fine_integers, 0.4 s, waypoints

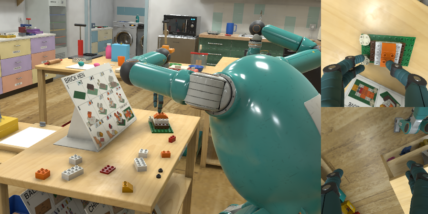R 248 -462 943, 0 1 -100, 0 100 1, 126, tips 0 -75 146, 12 74 147, -12 74 147. L 526 -110 811, 7 -7 -100, -71 69 -10, 43, tips 0 32 147, 12 -28 147, -12 -28 147. Base. Camera -403 1117 1251, 58 -77 -28, -79 -61 5
24843,-46180,94320,-9,31390,95,12610,0,-7489,14559,1151,7363,14674,-1151,7363,14674,52591,-10951,81082,-12067,28544,-1393,4301,0,3213,14739,1151,-2799,14691,-1152,-2799,14687,0,0,0

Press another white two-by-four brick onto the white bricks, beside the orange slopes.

24805,-46153,94350,-12,31385,91,12610,0,-7487,14560,1151,7360,14675,-1152,7360,14675,52052,-9081,83535,-12417,28327,-1494,5687,0,3986,14540,1151,-3899,14691,-1152,-3898,14687,-22,18,2
